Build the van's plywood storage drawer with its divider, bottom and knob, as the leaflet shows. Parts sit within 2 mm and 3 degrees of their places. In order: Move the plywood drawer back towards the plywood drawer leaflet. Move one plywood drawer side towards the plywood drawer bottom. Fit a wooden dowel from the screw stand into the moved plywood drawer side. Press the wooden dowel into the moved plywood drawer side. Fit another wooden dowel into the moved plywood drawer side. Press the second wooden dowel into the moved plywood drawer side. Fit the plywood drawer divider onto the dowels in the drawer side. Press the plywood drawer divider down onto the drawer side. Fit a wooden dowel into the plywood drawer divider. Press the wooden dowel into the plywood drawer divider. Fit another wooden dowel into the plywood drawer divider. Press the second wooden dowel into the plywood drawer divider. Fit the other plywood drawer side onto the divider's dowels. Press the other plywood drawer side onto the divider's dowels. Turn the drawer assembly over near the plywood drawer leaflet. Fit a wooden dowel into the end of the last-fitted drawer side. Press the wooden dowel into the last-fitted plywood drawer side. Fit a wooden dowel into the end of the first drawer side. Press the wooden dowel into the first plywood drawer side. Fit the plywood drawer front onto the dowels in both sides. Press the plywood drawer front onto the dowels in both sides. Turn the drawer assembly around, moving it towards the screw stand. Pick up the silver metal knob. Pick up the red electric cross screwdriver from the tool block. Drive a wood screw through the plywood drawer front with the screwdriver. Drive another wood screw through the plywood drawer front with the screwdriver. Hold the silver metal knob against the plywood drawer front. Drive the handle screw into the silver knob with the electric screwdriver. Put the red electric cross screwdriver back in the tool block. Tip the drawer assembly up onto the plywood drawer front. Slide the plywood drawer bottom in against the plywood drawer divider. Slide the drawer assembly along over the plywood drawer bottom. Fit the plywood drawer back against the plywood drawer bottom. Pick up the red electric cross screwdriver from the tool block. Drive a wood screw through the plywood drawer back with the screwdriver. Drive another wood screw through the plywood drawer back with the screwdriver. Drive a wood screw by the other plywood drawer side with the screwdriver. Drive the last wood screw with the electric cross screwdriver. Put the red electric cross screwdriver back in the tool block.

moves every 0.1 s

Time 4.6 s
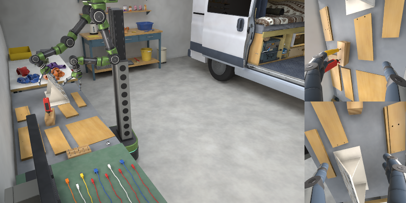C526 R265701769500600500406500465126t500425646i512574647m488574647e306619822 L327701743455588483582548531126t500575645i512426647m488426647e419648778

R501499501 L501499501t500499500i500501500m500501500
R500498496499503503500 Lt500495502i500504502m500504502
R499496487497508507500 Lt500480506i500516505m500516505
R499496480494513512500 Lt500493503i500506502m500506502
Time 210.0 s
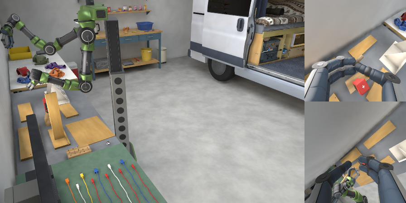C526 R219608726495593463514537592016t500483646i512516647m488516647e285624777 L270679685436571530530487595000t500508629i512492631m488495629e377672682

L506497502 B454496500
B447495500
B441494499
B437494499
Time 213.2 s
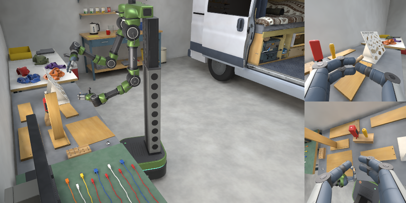C526 R330667742474582448446532578016t500483646i512516647m488516647e405666808 L346715727407503538538512592000t500508629i512492631m488495629e466674712

R540566490498482516500
R539566491498482516500
R539566491498482515500
R536561491499484514500
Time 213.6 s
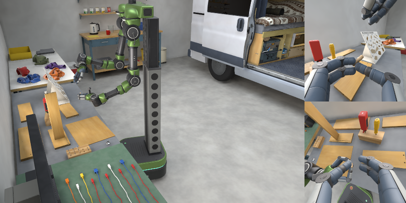C526 R343691738471575441426522563016t500483646i512516647m488516647e423672813 L346715727408504538538512592000t500508629i512492631m488495629e466674712

R532554492499485513500
R525540494499489510500
R518528496499492507500
R510515498
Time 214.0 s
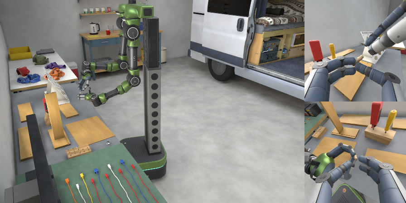C526 R351704736470571436416513553016t500483646i512516647m488516647e431673816 L346715727408504538538512592000t500508629i512492631m488495629e466674712

R505507499500498502500
R502502500500499501500
hold
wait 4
R500499501 L500500501
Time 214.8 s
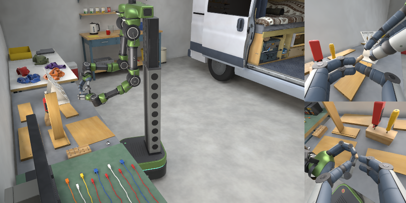C526 R352706735470570436415512552016t500483646i512516647m488516647e432673816 L346715727408504538538512592000t500508629i512492631m488495629e466674712

R499500501
hold
L500499500
R501499500
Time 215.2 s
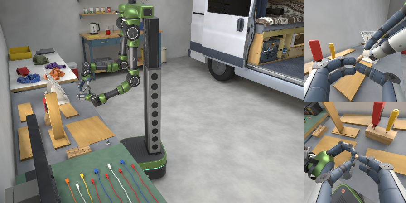C526 R351706736470571436415512552016t500483646i512516647m488516647e432673816 L346715727408504538538512592000t500508629i512492631m488495629e465674712

hold
R501500500
R497503499499497498500
R494507497498495496500
R493508495497495495500
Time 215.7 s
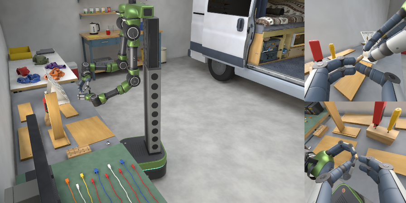C526 R351706735472571435415513550016t500483646i512516647m488516647e429673815 L346715727408504538538512592000t500508629i512492631m488495629e465674712

R495507495
R497505495
R499505496
R500503497 L502499501
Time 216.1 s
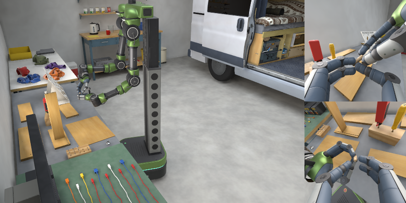C526 R349709733478570432414518547016t500483646i512516647m488516647e426672813 L345715727408504538538512592000t500508629i512492631m488495629e465674712

hold
hold
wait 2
R501501499
R501502498
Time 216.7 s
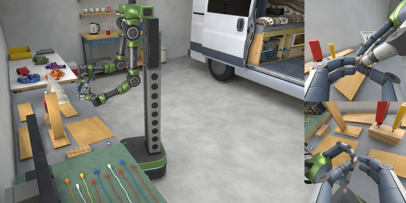C526 R349710732477570432414518547016t500483646i512516647m488516647e425672813 L346715727408504538538512592000t500508629i512492631m488495629e465674712

R501502498
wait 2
R501499500
hold
Rt500505500i500495500m500496500
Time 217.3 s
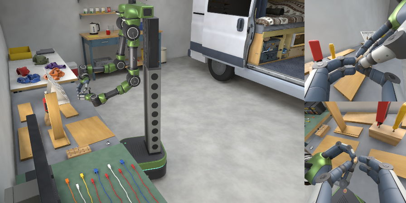C526 R349711732477570432414518547016t500483646i512516647m488516647e425672813 L346715727408504538538512592000t500508629i512492631m488495629e465674712

Rt500506500m500495500
Rt500506500i500494500m500495500
Rt500506500i500494500m500495500
Rt500506500i500494500m500495500
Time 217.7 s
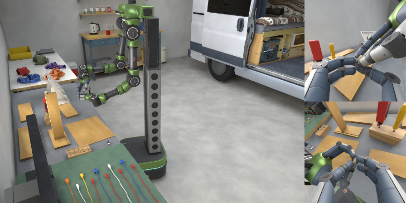C526 R349710732478570432414518547004t500488647i512510647m488510647e425672813 L345715727408504538538512592000t500508630i512492631m488495629e465674712

Rt500507499i500499500m500495500 Lt500498499
Rt500504499i500498499m500497500 Lt500499499
Rt500506497i500495498m500498499
Rt500509496i500492497m500497498 Lt500498498m500501500
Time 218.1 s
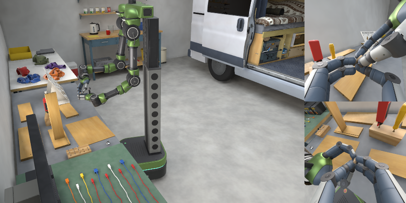C526 R349710732478570432414518547000t500490647i512509647m488506646e425672813 L345715727408504538538512592000t500508630i512492631m488495629e465674712

Rt500511495i500491496m500495497
Rm500496498 Lt500497498
Ri500491496
Lt500498499i500503498
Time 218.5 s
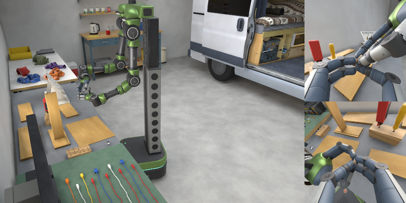C526 R349710732478570432414518547000t500491646i512508647m488504645e425672813 L345715727408504538538512592000t500508629i512493631m488496629e465674712

Lt500499500i500501500
Lt500501500i500499500m500499500
Rm500498499 Lt500502500i500498500m500497500
Lt500504499i500496499m500496500
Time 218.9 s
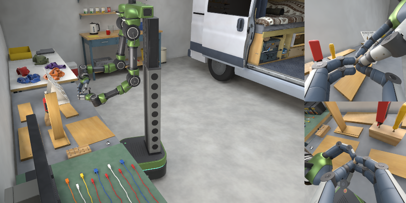C526 R349710732478570432414518547000t500491646i512508647m488504645e425672813 L345715727408504538538512592000t500510630i512491631m488494629e465674712

Lt500505500i500495500m500495500
Lt500511500i500491500m500489501
Lt500512500
Lt500511500
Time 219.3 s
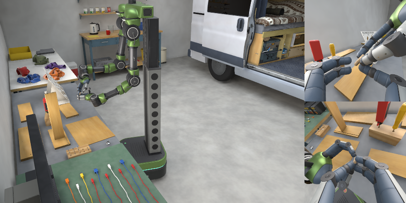C526 R349710732478570432414518547000t500492646i512508647m488504644e425672813 L345715727407504538538512592016t500517628i512483631m488484630e465674712

Lt500510501
Ri500490496m500500501
Lm500499500
Lt500507503
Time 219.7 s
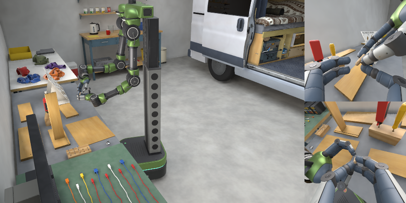C526 R349710732478570433414518547000t500492646i512508647m488503643e425672813 L345715727407504538538512592020t500520627i512482631m488482630e465674712

hold
Rm500502502 Lt500506504
Lt500506504
R501500498 L503499502
R502497501 L510498499t500506504
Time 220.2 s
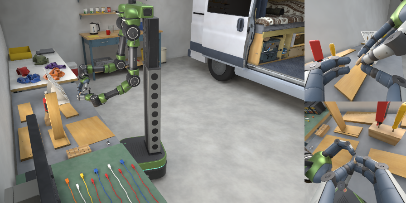C526 R349710733478570433414518547000t500492645i512509647m488503644e425672813 L345715727408504538538512592021t500520629i512482631m488482630e465674712

R503494504 L519498496
R503491507 L527498492
R504490508t500507497i500490496m500499500 L530498489t500499500
Rt500504498i500493497m500501500 L528498489t500495498
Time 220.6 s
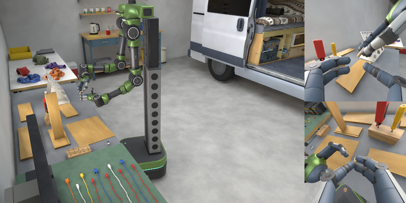C526 R349708734477570432414518547000t500493645i512509647m488504645e427672814 L353715724408504538538512592026t500525632i512482631m488482630e471673715

R502496504t500503499 L523499491t500494497
R501499502 L515499494t500496498
L508500497
hold
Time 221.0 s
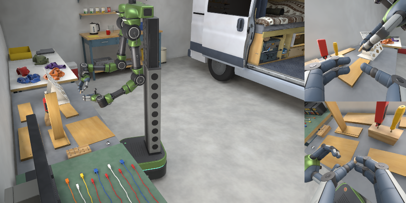C526 R350707735477570432414518547000t500492646i512509647m488505645e427672814 L359714721408504538538512592020t500520630i512482631m488482630e475673717

hold
hold
Lt500502502i500498502m500498503
Lt500514512i500487511m500486512
Lt500534518i500466517m500466518
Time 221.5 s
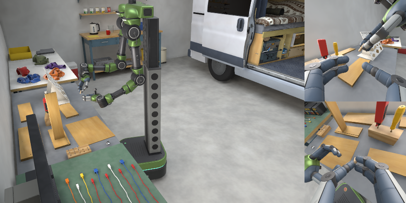C526 R350707735477570432414518547000t500492646i512509647m488505645e427672814 L359714721408504538538512592036t500528637i512474638m488474639e475673717

Lt500547513i500457513m500457513
Lt500540504i500462505m500463505
Lt500524498i500477499m500476499
Li500487498m500486498
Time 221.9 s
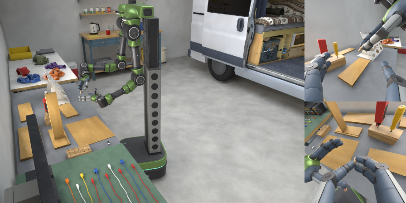C526 R350707735477570432414518547000t500492646i512509647m488505645e427672814 L359714721408504538538512592125t500573646i512431647m488431648e475673717

Lt500504499
Lm500497499
L502502496498501499500
L503507488493502497500i500499500
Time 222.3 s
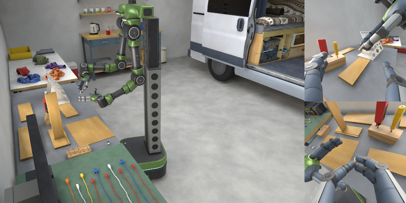C526 R350707735477570432414518547000t500492646i512509647m488505645e427672814 L360715721408505539539513591126t500575645i512427647m488426647e475673717

L504514475487504493500
L504521463481506490500
L505527454476508487500
L506530449474508485500
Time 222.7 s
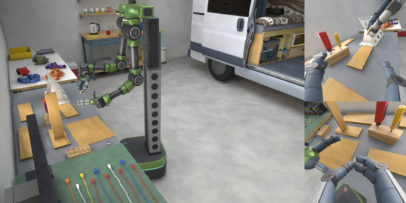C526 R350707735477570432414518547000t500492646i512509647m488505645e427672814 L361722710412521542546526585126t500575645i512426647m488426647e470674715

L506530449473508485500
L506529451474508485500
L505525459477507488500
L504519469483505490500
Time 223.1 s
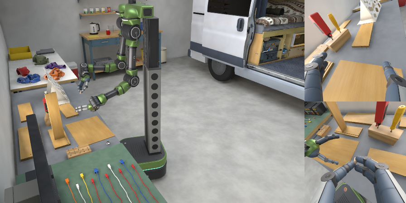C526 R350707735477570432414518547000t500492646i512509647m488505645e427672814 L363734691423550539561542568126t500575645i512426647m488426647e461674709

L503512481489503494500
L502505491494502496500
L502502497
hold
